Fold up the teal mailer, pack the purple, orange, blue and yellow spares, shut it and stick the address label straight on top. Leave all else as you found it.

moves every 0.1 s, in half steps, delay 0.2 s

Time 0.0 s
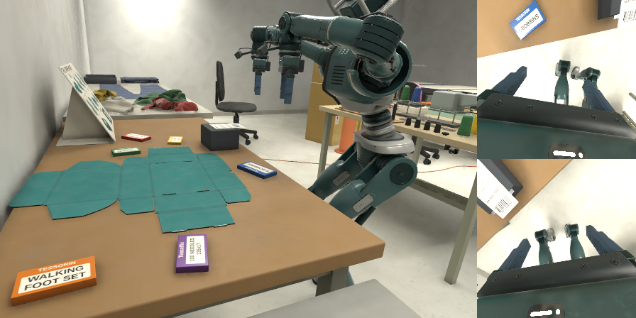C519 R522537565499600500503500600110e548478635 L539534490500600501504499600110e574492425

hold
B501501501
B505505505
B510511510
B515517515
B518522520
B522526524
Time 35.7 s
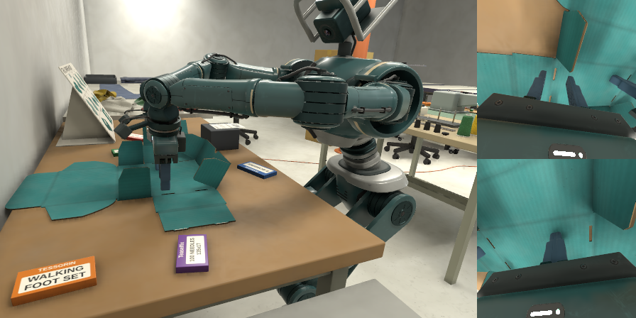C519 R447581455506598484464517592000e480513528 L463575410493598518473481594040e537520376

L539512400491508494500
L538512405491506496500
L531512420491504498500
L524510438493504497500
L509506465
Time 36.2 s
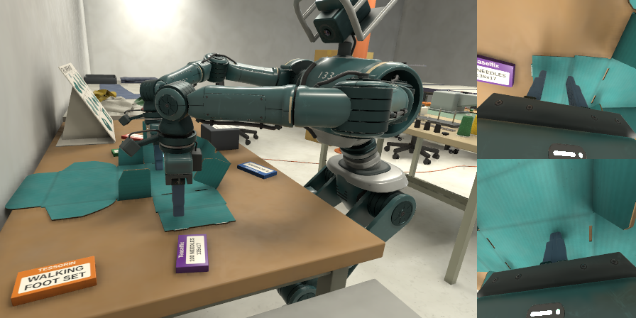C519 R447581455506598484464517592000e480513528 L474577386497599511477489597040e547520368

L501504485
hold
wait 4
L496504501
hold
hold
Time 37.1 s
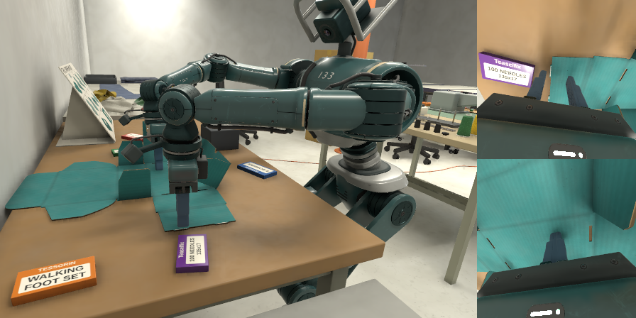C519 R447581455506598484464517592000e480513528 L476578380498600508479491597040e551521365

hold
L497508496
L497516496
L497520496
L498522498
L498520498
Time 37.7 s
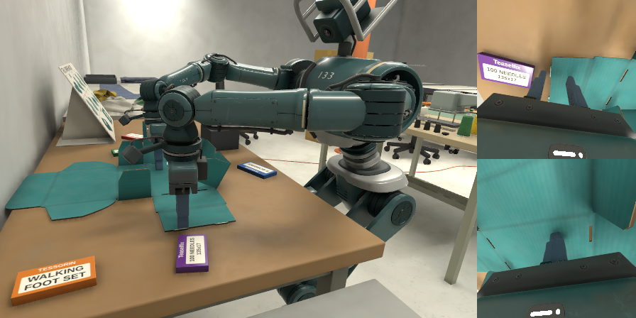C519 R447581455506598484464517592000e480513528 L476579380498600508479491597040e551521365

L498516498
L496514499
L496516499
hold
hold
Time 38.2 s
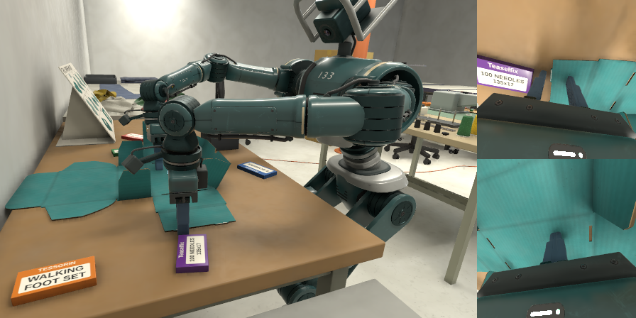C519 R447581455506598484464517592000e480513528 L476582380498600508479491597040e551523365

L496512503
L495510505e495492503
L492508512e495494503
L491508518
L491508514
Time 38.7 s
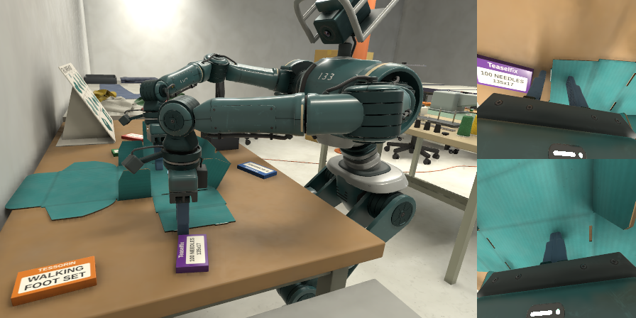C519 R447581455506598483464517592000e480514528 L476582380498600507478492597041e550522365

L493508507
L493506507
L495504507
L495500507509502504500
L493496507512502510500
L493494507511500522500
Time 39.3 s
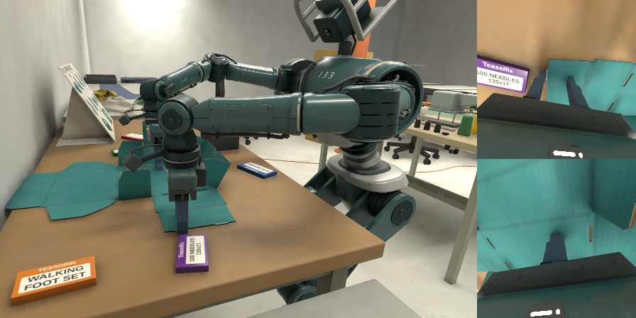C519 R447581455506598484464517592000e480513528 L476582382498600507478493597041e549521366

L493492507509494535500
L491492508510480537500
L488490511510468531500
L488484513509476514500
L489478515507490494500
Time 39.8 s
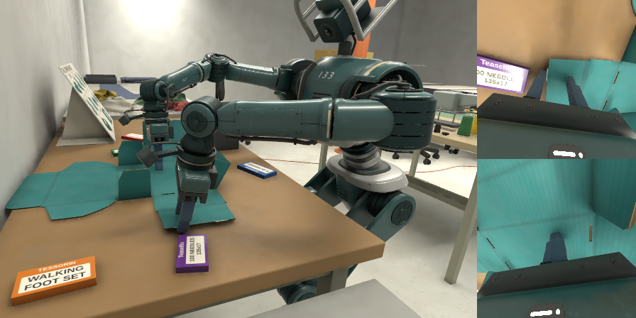C519 R447581455506598484464517592000e480513528 L475580382472595513471479593041e563523359

L488472521508502480500
L488468529509510474500
L485468536511512473500
L484472540511510475500
L484478540507506484500
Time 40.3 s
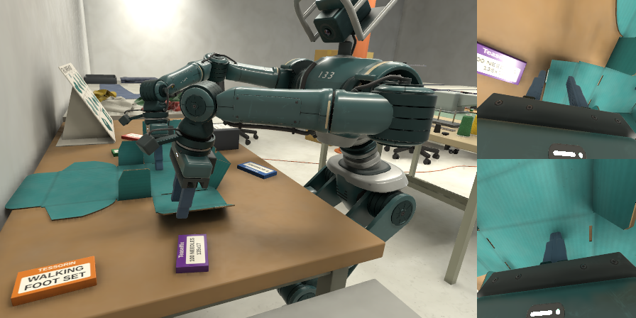C519 R447581455506599484464517592000e480513528 L474573384480597515464478591042e557521362

L482484540
L482500540491500496500
L483512536480500492473
L489514518473500489500e465478530
L497510496471500489461
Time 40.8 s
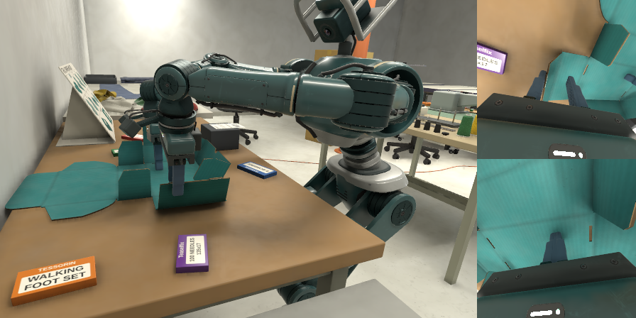C519 R447581455506598484464517592000e480513528 L470568395494599516466483592040e544517370

L500510490482500493500
hold
hold
L496504499
hold
